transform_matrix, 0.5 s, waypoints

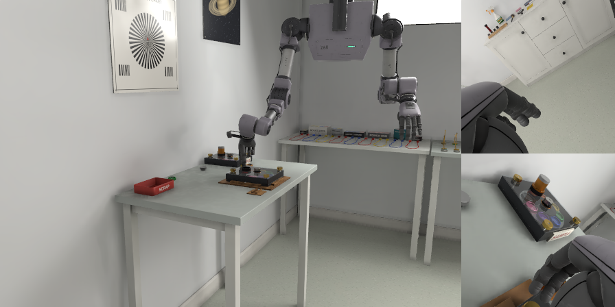R 336 -391 62, -1 -1 -100, -95 -32 1, 39, tips 13 17 124, 23 71 125, 5 71 126, -11 41 65, -27 38 59. L 310 280 215, 0 0 -100, -100 0 0, 96, tips 15 12 123, 26 -105 124, 5 -107 125, -16 -106 122, -40 -102 103. Base. Camera 1988 87 434, -93 -30 -19, -31 95 0
right matrix: 0.324 -0.946 -0.010 0.336 -0.946 -0.324 -0.006 -0.391 0.002 0.011 -1.000 0.062; gripper: 0.039; thumb: 0.013 0.017 0.124; index: 0.023 0.071 0.125; middle: 0.005 0.071 0.126; ring: -0.011 0.041 0.065; little: -0.027 0.038 0.059
left matrix: 0.000 -1.000 0.001 0.310 -1.000 0.000 0.000 0.280 0.000 -0.001 -1.000 0.215; gripper: 0.096; thumb: 0.015 0.012 0.123; index: 0.026 -0.105 0.124; middle: 0.005 -0.107 0.125; ring: -0.016 -0.106 0.122; little: -0.040 -0.102 0.103
base: 0.000 0.000 0.000

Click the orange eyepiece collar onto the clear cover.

right matrix: 0.754 -0.657 -0.011 0.272 -0.657 -0.754 -0.014 -0.389 0.000 0.018 -1.000 0.074; gripper: 0.034; thumb: 0.015 0.023 0.125; index: 0.022 0.071 0.125; ring: -0.012 0.040 0.066
left matrix: 0.000 -1.000 0.000 0.310 -1.000 0.000 0.000 0.280 0.000 0.000 -1.000 0.215
